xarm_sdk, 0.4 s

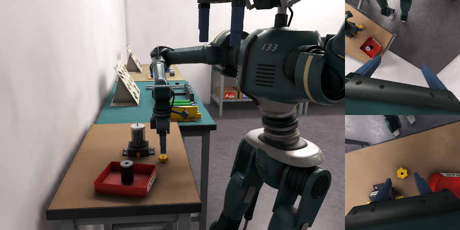R 344 -214 67, -1 -1 -100, 36 93 -1, 60. L 377 177 487, 0 0 -100, 0 100 0, 110. Base. Camera 744 728 527, -40 -86 -31, -91 42 0
right.set_servo_cartesian([343.7, -214.1, 67.0, -179.5, -0.3, 159.1])
right.set_gripper_position(461)
left.set_servo_cartesian([376.9, 177.1, 487.3, -180.0, 0.0, -179.9])
left.set_gripper_position(850)
base.move(0.0, 0.0, 0.0)

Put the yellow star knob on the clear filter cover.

right.set_servo_cartesian([341.5, -215.4, 27.4, -179.6, -0.1, 153.5])
right.set_gripper_position(414)
left.set_servo_cartesian([377.0, 177.0, 487.3, -180.0, 0.0, -179.9])
base.move(-0.2, -0.2, 0.0)
